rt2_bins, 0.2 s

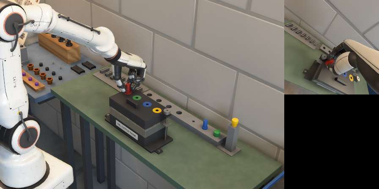R 582 -35 159, 3 -2 -100, 98 -21 4, 14, tips 22 50 176, 34 85 178, 8 85 177, -14 57 88, -30 56 79. Base. Camera -577 -896 1059, 69 47 -54, 57 -82 2

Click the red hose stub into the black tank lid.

0 128 128 128 128 128 128 197 128 126 128 128 129 128 129 130 128 128 129 129 128 128 129 128 128 128
